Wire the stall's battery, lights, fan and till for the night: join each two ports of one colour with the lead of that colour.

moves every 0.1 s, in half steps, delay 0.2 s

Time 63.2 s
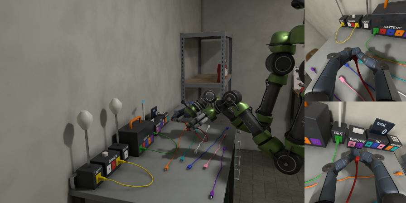C512 R529601615424548544530467589000t500493644i512499643m488514648e649616597 L541591538417548473489534593000t500510645i512503642m488488646e639616497

R484484471498500500500 L419496476502514500500
R478486459 L400500469502518500500
R473486445498500500500 L380502462504522500500
R466490430498500500500 L367510455504524500500
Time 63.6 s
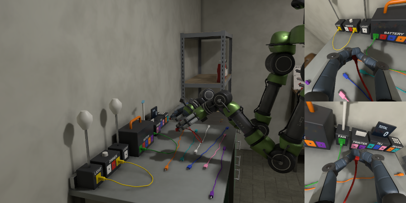C512 R527599612424549543530467590000t500492644i512499643m488513648e646615596 L528590535415549479496533594000t500510645i512503642m488488646e632615498

R462496420496500500500 L365514449504524500500
R457504414 L373522447504526502500t500485493i500505497m500526486
R457510410496500500500 L383528446504526502500t500481490i500508495m500528483
R457518406 L395536445504526500500t500477488i500511493m500531481
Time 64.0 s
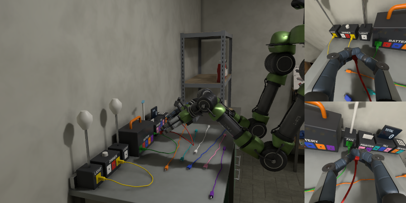C512 R522597602424549543530468590000t500492644i512499643m488513648e641614594 L509591530414549490507532595000t500510645i512503642m488488646e620611496

R457526404496500500500 L403540445504526500500t500478489i500510494
R455534404 L411546447504526500500t500482492i500506497m500528484
R453540404496500500500 L419552448504526500500t500488495i500502499m500524487
R451546404 L425558448502526500500t500490496i500501499m500523488
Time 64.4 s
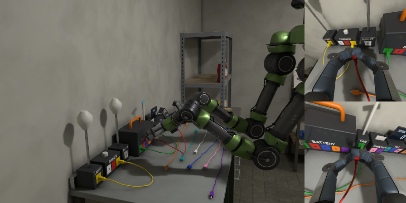C512 R515600588424550542530470590000t500492644i512499643m488513648e636612590 L491597522413549503520530593000t500509644i512505641m488488646e610607492

R451550404496498500500 L431560450502526500500
R451554406496498500500t500514494i500495497m500475487 L437564451502526500500
R451556410 L441564453504524500500
R458552420496500500500t500518491i500492495m500472485 L452560458504522500500
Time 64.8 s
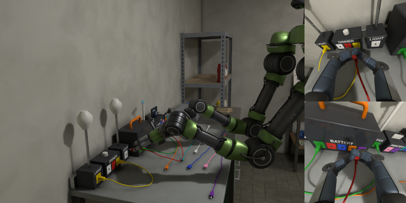C512 R507607573425551541531471591000t500492644i512499643m488513648e631609585 L478605514414549516533528590000t500510645i512504641m488489646e602602486

R464544434t500522488i500490494m500470483 L460550464502518500500
R480528457t500525485i500487492m500467481 L477532477502512500500
R491516478t500520489i500492495m500471484
Rt500514494i500497498m500475487 L498504498
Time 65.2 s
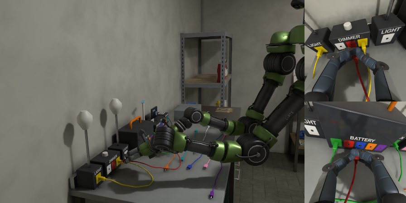C512 R500615560425552541530473591000t500492644i512497642m488513647e627606580 L470615507417549527544526586000t500510645i512504641m488489646e594596481

Rt500511495i500499499m500476488
hold
hold
L502498500
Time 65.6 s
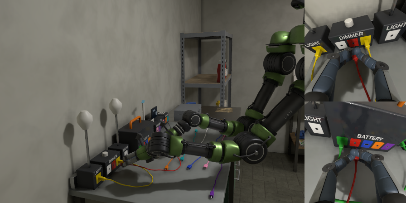C512 R499618557425552540530473591000t500492644i512497642m488513647e626606578 L468618506418549530547526585000t500510645i512504641m488489646e592594480

hold
hold
R502496504 L502496504
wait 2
R492504506500494502500 L492504506498502502500
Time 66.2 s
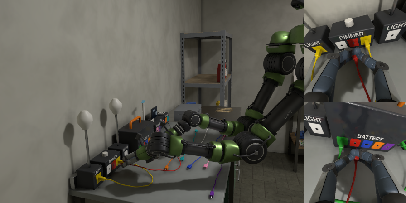C512 R499617557424552540530473591000t500492644i512498642m488513647e626606578 L468618505418549530546526585000t500510645i512504641m488489646e592594480

R483508511500488506500 L482508509498504504500
R475510513500488506500 L477510511
R475510513 L477506511
R481506511 L483504511
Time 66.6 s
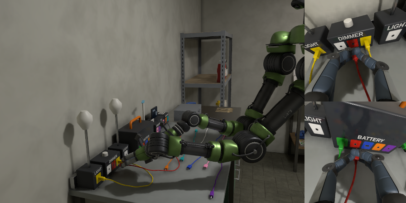C512 R497618558422551538528473592000t500492644i512498642m488513647e625606579 L466619506418548531547527584000t500510645i512504641m488489646e591593480

R486502507500498500500 L486500509
R490500505 L488498507
R490498505 L490498507
R490498507 L490498507
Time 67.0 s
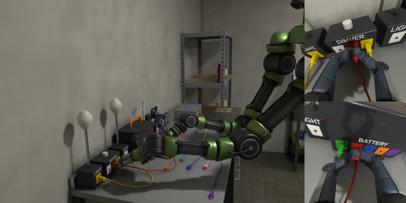C512 R493619559421550536526474593000t500492644i512498642m488513647e624605580 L463620508418548531547527584000t500510645i512504641m488489646e587590481

R488500507 L488498507
R486500509 L486500507
R480502509t500516492i500494497m500474487 L484502509t500484492i500505497m500525486
R477504511t500520489i500492495m500471484 L480502509t500480490i500508496m500527485
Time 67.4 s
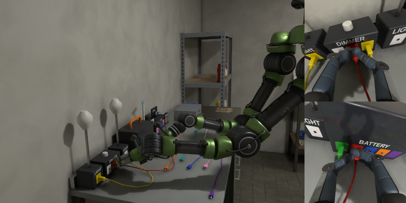C512 R492619560421550536525474593000t500491645i512498642m488512647e622604580 L461619508418548531548527584000t500510645i512504641m488489646e586588481

R475504511t500523487i500489493m500469482 L477502511t500477487i500510494m500530482
R473504513t500526484i500487492m500466480 L473502511t500474485i500512492m500532480
R473504513t500529481i500485490m500464477 L475504513t500471482i500514490m500535477
R477502511t500532476i500485490m500466481 L477502513t500467476i500515490m500532483
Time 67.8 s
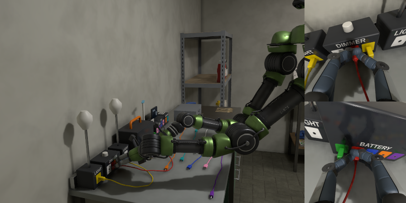C512 R490620560421550536525474593000t500492644i512496641m488512647e620603580 L460620509418548531548527584000t500509644i512505641m488489646e583585481

R477502511 Li500514490
hold
hold
L480500509t500470479
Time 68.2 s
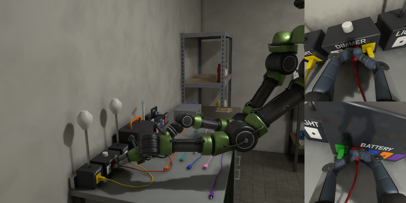C512 R489620560421551536525473593000t500495641i512495640m488514647e619602580 L459620509418549531548527584000t500506642i512507640m488487646e581583481

Rt500529479
Rt500523485i500489493m500472487 L482500509t500477486i500510494m500526488
R490498509t500508496i500496498m500490497 L490498505t500492496i500504498m500510497
R500498506t500499500i500501500m500501500 L500498502t500501500i500499500m500500501
R502498506t500498500i500502500m500502500 L502498500t500502500i500498500m500498500
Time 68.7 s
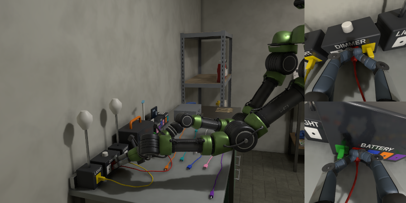C512 R489620560422551536525473593000t500495641i512495640m488515647e618602580 L459620509418549530547527584000t500506641i512506640m488487646e581583481

R502498508t500498500i500502500m500503500 Li500498500m500498500
R502498508 L502498502t500501500m500499499
R502498508m500501500
R504498508m500498500 L500498502t500501500i500499500
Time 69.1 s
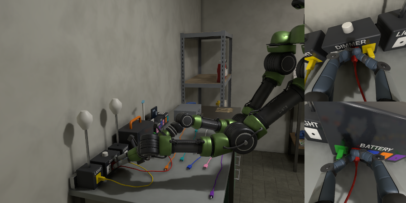C512 R489620560421550535525474593000t500492642i512497640m488517647e620602580 L459620509418548531548527584000t500509642i512504640m488484647e582585481

R506498506i500502501 L500498500t500501500i500498501
R512492503t500501499 L502498500t500502500
R520486499 L506496498i500498501
R538470492t500501500i500507502 L512492497m500502500
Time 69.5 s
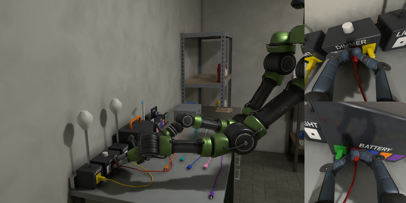C512 R489620561421550535525474593000t500490642i512497640m488517647e620603580 L458620509418548531548527584000t500509642i512504639m488484646e583585481

R555458483t500497502i500513505 L520484493i500497501
R571444476t500495503i500515506m500499500 L541468486t500501501i500490503m500501500
R577438472500498500500t500491503i500516505m500503500 L561454479m500501500
R563450477500490500500 L577442474
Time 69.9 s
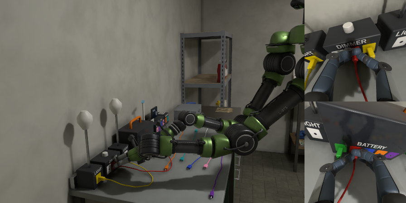C512 R494617560421550536525474593002t500490642i512502642m488516647e623605580 L459619508418548531548527584000t500511642i512504639m488485647e584586481

R543466484502478502500t500495501i500507501 L581438472500498500500t500502501i500491503
R527482489502466502500 L565452479502494492500t500503502i500491504
R519488489502458502500 L546470490503486484500t500504502i500492504
R519492487502454502500 L532484498505480476500t500503502i500494503
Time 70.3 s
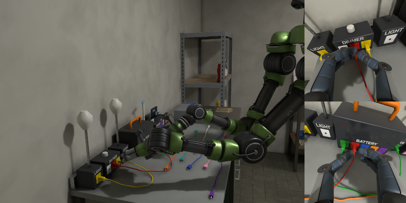C512 R504609556420550532521473594019t500482645i512517646m488518647e629608580 L469612504418548531547527584005t500512643i512494642m488485646e592595480

R521492485502452502500 L528492505505474472500i500497501
R523494481502450504500 L532494504504472470500t500500501
R525496479502450504500 L536498504504470468500
R527496477502450504500 L538500502504470468500
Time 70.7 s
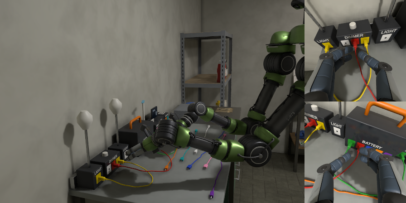C512 R506607553414549514499472596021t500481645i512518646m488519647e631609583 L476608503421556525542521588013t500516645i512486646m488486646e596597480

R527496475502450502500 L540502504504470466500
R529498474502450502500 L542504504504470466500
R529500474502450502500 L544504504506468466500
R529502474502452502500 L546506502506468468500
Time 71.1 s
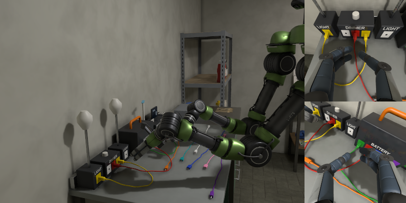C512 R510607549412547491475470592021t500481645i512518646m488519647e632610586 L481609503428568514530512595013t500515646i512485646m488486646e597599482

R529502474502452502500 L546508504504468468500
R527502473502452502500 L546510504504470468500
R527502475502450504500 L546512504504470466500
R525504475502450502500 L544512502506470466500
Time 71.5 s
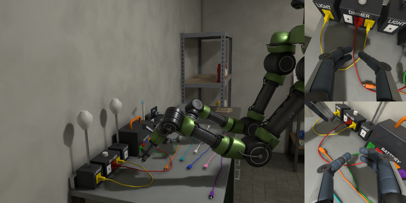C512 R514607544417547469452469582021t500481645i512518646m488519647e631610588 L488610503440580505515505599013t500515646i512485646m488486646e598599484

R525504475502450502500 L542514502504470466500
R523506477502450502500 L540516502504470466500
R521506479502452502500 L536516502504470468500
R519506481502452502500 L532518500504470468500
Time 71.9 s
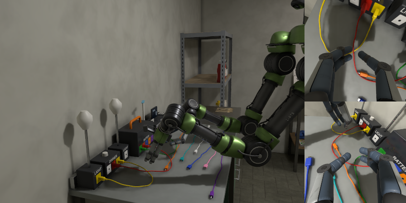C512 R518608540427546449433467566021t500481645i512518646m488519647e627608589 L495613503456590499500501600013t500515646i512485646m488486646e598600485

R515506483502454502500 L528516501504470468500
R511506487502458502500 L522516501505474472500
R510506491502464502500 L518512501505478476500
R508502496502474502500 L512510501503486484500
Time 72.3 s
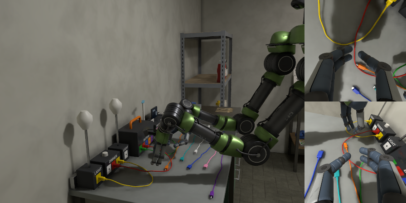C512 R521609536442546433418465546021t500481645i512518646m488519647e621604589 L501616503472596496484500599013t500515646i512485646m488486646e597599486

hold
hold
hold
hold
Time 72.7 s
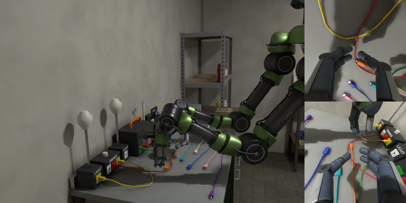C512 R523610535454546424412464532021t500481645i512518646m488519647e616601589 L503618503483598496474500597013t500515646i512485646m488486646e596598486

L502516500500498500500
L502534500
L502544498
L502542500
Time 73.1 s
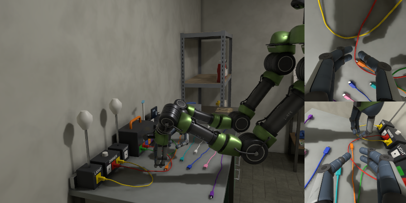C512 R523610535454546424412464531021t500481645i512518646m488519647e616601589 L503619503484599496474500596013t500515646i512485646m488486646e596598486

L502532500
L502522500t500495500i500504500m500504500
L502512500m500505500
L502506500t500494500i500504500m500505500
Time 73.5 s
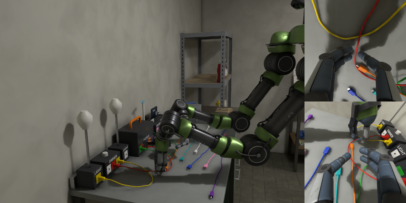C512 R523610535454546424412464531021t500481645i512518646m488519647e616601589 L503626503484599495473500596013t500515646i512485646m488486646e598599486

Lt500494500i500505500m500505500
Lt500494500m500504500
L502502502t500494499i500505500m500504500
L502500502t500493499i500505500m500505500
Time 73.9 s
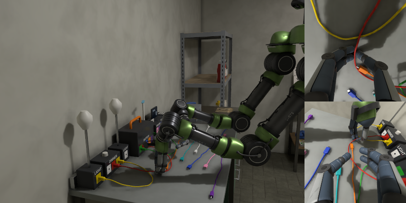C512 R523610534454546424412464531021t500481645i512518646m488519647e616601589 L503626503484599495473500596001t500509646i512490647m488491646e598600486

L504494496500496500500t500498499i500506500
L503482490500492500500i500507499m500506500
L499460486500484500500i500508498m500507499
R502498498 L491436484500476500500i500507499m500507499
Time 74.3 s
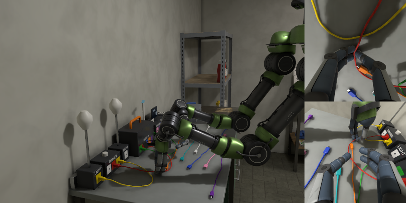C512 R523610535454546424412464531021t500481645i512518646m488519647e616601589 L503626503484599495472500596000t500508647i512492648m488492648e598600486

R497502488 L475422481500468500500t500488495i500509496m500508496
R491506474502502500500 L455420478500464500500t500473485i500520489m500519490
R480510453 L437436473500464500500t500461472i500530480m500529481
R470510433 L424456472500466500500t500460469i500532478m500531479
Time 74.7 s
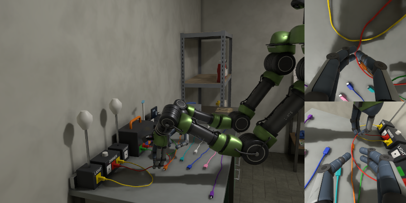C512 R522610534454546424412464531021t500481645i512518646m488519647e616601589 L501617500485599493460500592000t500509647i512495648m488495647e596598486

R466514420500500500500 L431474476500472502500i500531479m500529480
R466520416 L445486481500480502500t500464472i500530480m500528482
R470526427 L467492488500488502500
R479526443
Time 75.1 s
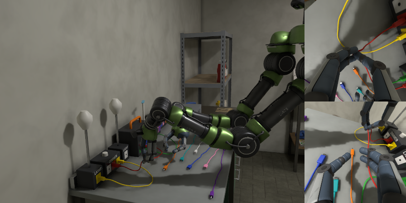C512 R518612524454547425412464532021t500481645i512518646m488519647e613598585 L490611496487599491445500584000t500504644i512498646m488498645e587590485

R488520467
hold
hold
hold
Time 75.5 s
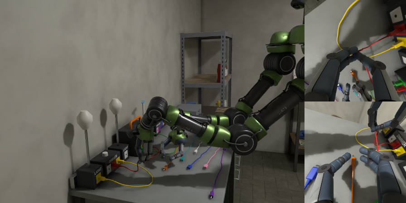C512 R514616515454547425412464532021t500481645i512518646m488519647e609594581 L487610494487599491442500581000t500504644i512498646m488498645e585587485

hold
R498518504
R494538508
R494550508
R496546506
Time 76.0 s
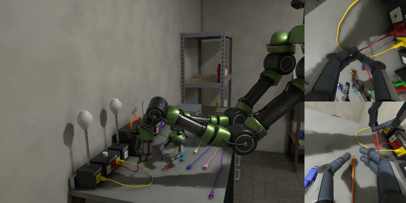C512 R514617514454547425412464532021t500481645i512518646m488519647e609594580 L487610494487599491442500581000t500504644i512498646m488498645e585587485

R500534504
R502524502t500504500i500496500m500495499
R502514502t500505500m500494499
R502510500t500505500i500495500
